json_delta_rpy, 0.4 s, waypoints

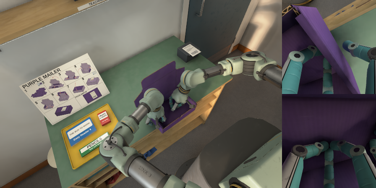R 499 -28 840, 6 35 -94, 44 83 34, 5, tips 0 -10 146, 9 5 146, -9 5 146. L 488 103 848, 0 -1 -100, -4 100 -1, 33, tips 0 38 146, 13 -12 147, -13 -12 147. Base. Camera 158 291 1670, 54 -21 -82, -53 -84 -13

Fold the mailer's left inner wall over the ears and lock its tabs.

{"right": {"position": {"x": -0.1, "y": -1.1, "z": 7.3}, "rotation": {"roll": -0.5, "pitch": 0.3, "yaw": 0.0}, "grip": 0.11, "thumb": {"thumb_x": 0.0, "thumb_y": -15.8, "thumb_z": 5.9}, "index": {"index_x": 0.2, "index_y": 0.1, "index_z": 0.1}, "middle": {"middle_x": -0.2, "middle_y": 0.1, "middle_z": 0.1}}, "left": {"position": {"x": 0.7, "y": 6.8, "z": -4.1}, "rotation": {"roll": 0.5, "pitch": 0.0, "yaw": 0.1}, "grip": 0.13, "thumb": {"thumb_x": 0.0, "thumb_y": -37.9, "thumb_z": -15.4}, "index": {"index_x": -36.1, "index_y": 24.3, "index_z": -32.8}, "middle": {"middle_x": 35.5, "middle_y": 24.7, "middle_z": -31.2}}, "base": {"forward": 0.0, "left": 0.1, "turn_left": 0.0}}
